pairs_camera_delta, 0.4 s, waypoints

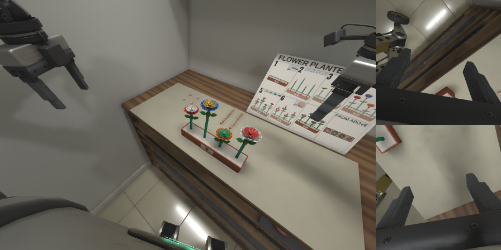R 345 -41 314, 0 67 74, 82 -42 38, 78. L -307 -82 330, 0 67 74, 10 -73 67, 78. Base. Camera 469, 0 -68 -74

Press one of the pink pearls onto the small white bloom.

R: position x=+0 y=+0 z=+0 | L: position x=+0 y=+0 z=+0 | base forward=+0 left=+0 turn_left=-1.7
